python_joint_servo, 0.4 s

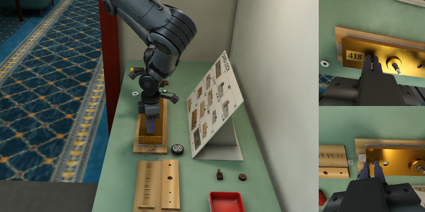R joints 58 14 -127 91 -45 -32 -28, 249 -83 84, 0 0 -100, -21 98 0, 16. L joints 3 26 -50 92 -47 -65 97, 253 114 80, 1 -1 -100, 0 -100 1, 8. Torso joints 741. Base. Camera 288 -1109 849, -1 84 -54, 100 2 2
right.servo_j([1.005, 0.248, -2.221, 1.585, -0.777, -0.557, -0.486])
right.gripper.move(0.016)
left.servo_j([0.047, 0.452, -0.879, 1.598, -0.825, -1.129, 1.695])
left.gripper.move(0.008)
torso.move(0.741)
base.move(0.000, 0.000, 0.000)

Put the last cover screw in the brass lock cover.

right.servo_j([1.004, 0.249, -2.221, 1.588, -0.778, -0.559, -0.485])
left.servo_j([0.053, 0.457, -0.911, 1.579, -0.778, -1.111, 1.675])
left.gripper.move(0.000)
